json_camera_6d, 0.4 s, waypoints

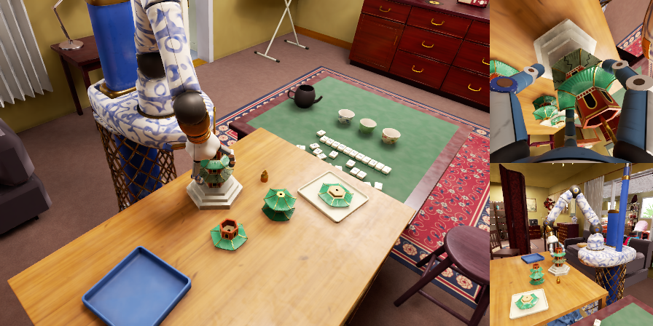R -102 7 948, 8 52 85, 40 -80 45, 102, tips 0 -54 147, 54 27 147, -55 28 147. Base. Camera 757, 5 -76 -64
{"arm": {"position": [-0.102, 0.007, 0.948], "rotation": [-0.912, -0.304, 0.274, 0.401, -0.800, 0.446], "gripper": 0.102, "thumb": [0.000, -0.054, 0.147], "index": [0.054, 0.027, 0.147], "middle": [-0.055, 0.028, 0.147]}, "base": [0.000, 0.000, 0.000]}

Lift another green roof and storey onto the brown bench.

{"arm": {"position": [-0.100, 0.003, 0.950], "rotation": [-0.912, -0.304, 0.274, 0.401, -0.800, 0.447], "gripper": 0.083, "thumb": [0.000, -0.051, 0.148], "index": [0.038, 0.022, 0.147], "middle": [-0.039, 0.022, 0.147]}, "base": [0.000, 0.000, 0.000]}
